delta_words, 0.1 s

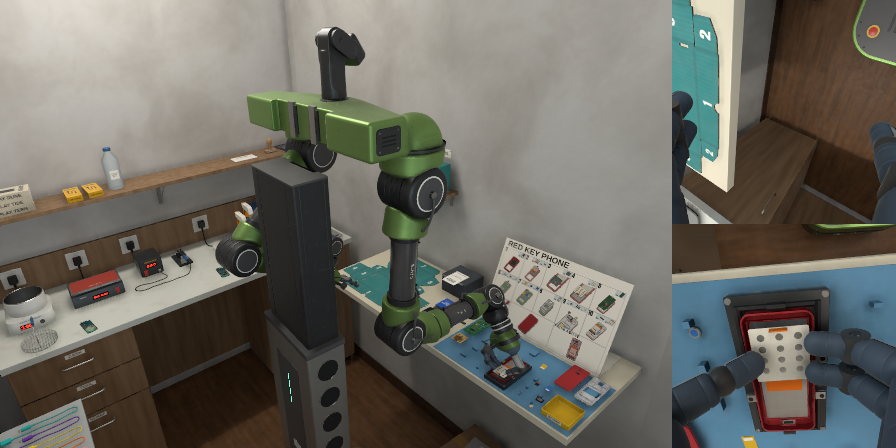R 445 1005 1080, 1 100 -2, -59 2 81, 26, tips 0 -22 129, 12 21 131, -12 21 131. L -36 921 1393, 34 89 30, -66 45 -59, 126, tips 0 75 145, 12 -74 147, -12 -74 147. Base. Camera 1931, -2 41 91, 100 6 0

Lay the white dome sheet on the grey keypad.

R down 2 tipleft 1 close 15t500503499i500498499m500498499 L right 0 tipaway 0 B500500500
